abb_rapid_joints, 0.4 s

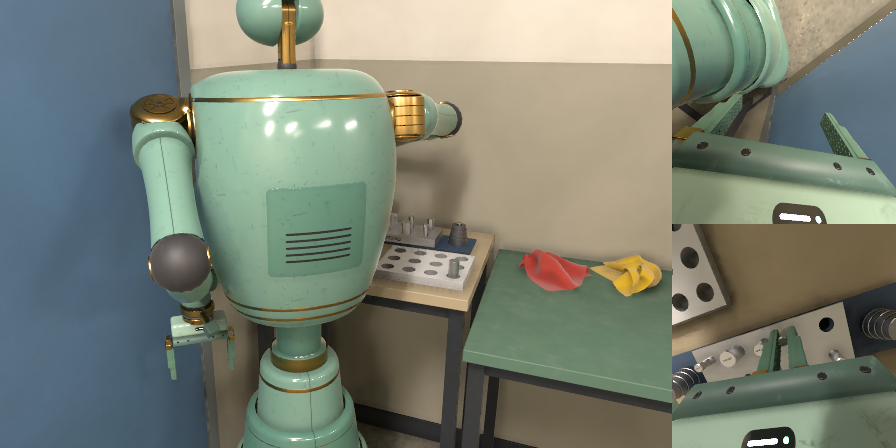R joints 84 51 -100 70 -102 94 -147, 482 -354 950, -22 22 -95, 72 70 0, 11. L joints -59 0 -8 130 15 -80 29, 34 205 775, 0 0 -100, 0 100 0, 110. Torso joints 408. Base. Camera -1053 256 1448, 90 -29 -31, -31 -95 0
T_ROB_R: MoveAbsJ [83.7,50.8,-100.0,70.3,-102.1,94.3,-146.7], vmax, fine, tool0;
T_ROB_R: g_MoveTo 11.1;
T_ROB_L: MoveAbsJ [-58.8,-0.3,-7.6,129.8,15.3,-79.9,28.7], vmax, fine, tool0;
T_ROB_L: g_MoveTo 110.0;
Set_torso [408.3];
Set_base [0.0,0.0,0.0];

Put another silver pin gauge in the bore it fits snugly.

T_ROB_R: MoveAbsJ [81.7,46.8,-99.8,63.2,-101.5,93.2,-149.4], vmax, fine, tool0;
T_ROB_R: g_MoveTo 0.3;
T_ROB_L: MoveAbsJ [-58.7,-0.3,-7.5,129.8,15.4,-79.9,28.7], vmax, fine, tool0;
